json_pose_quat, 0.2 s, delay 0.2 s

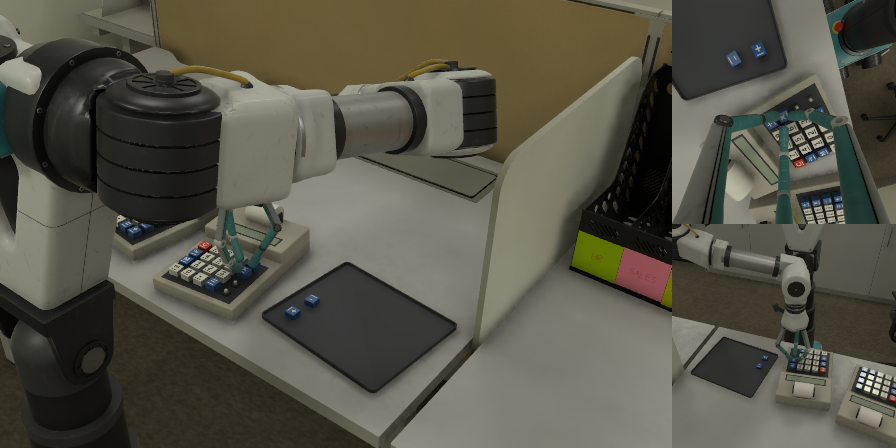R 397 80 62, 0 1 -100, -59 81 1, 15, tips 0 -13 199, 12 7 199, -13 8 199. Camera -344 -671 821, 67 50 -55, 61 -79 1
{"arm": {"position": [0.397, 0.080, 0.062], "rotation": [0.002, -0.312, 0.950, 0.004], "gripper": 0.015, "thumb": [0.000, -0.013, 0.199], "index": [0.012, 0.007, 0.199], "middle": [-0.013, 0.008, 0.199]}}

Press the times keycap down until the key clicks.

{"arm": {"position": [0.397, 0.079, 0.053], "rotation": [0.003, -0.312, 0.950, 0.003], "gripper": 0.003, "thumb": [0.000, -0.007, 0.199], "index": [0.005, 0.004, 0.199], "middle": [-0.009, 0.005, 0.199]}}
